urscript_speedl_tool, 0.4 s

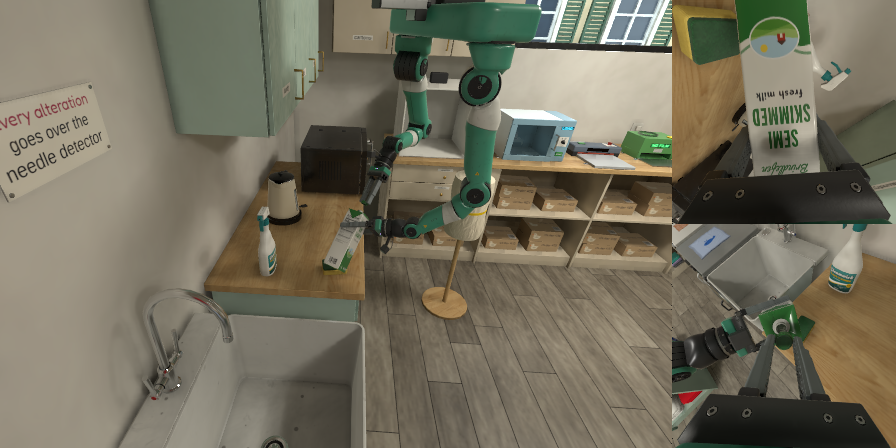R 128 586 1166, -42 71 -57, -59 26 76, 26. L 61 669 1098, -91 24 35, -41 -71 -57, 67. Base. Camera 860, 1 51 86, 100 -3 0

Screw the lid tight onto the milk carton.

speedl(in_tool([0.004, -0.003, -0.007, 0.00, 0.01, -0.09]), a=5) # right
rq_move(196) # right
speedl(in_tool([0.002, -0.001, -0.002, -0.02, -0.01, 0.03]), a=5) # left
rq_move(75) # left
set_base([0.000, 0.000, 0.000])
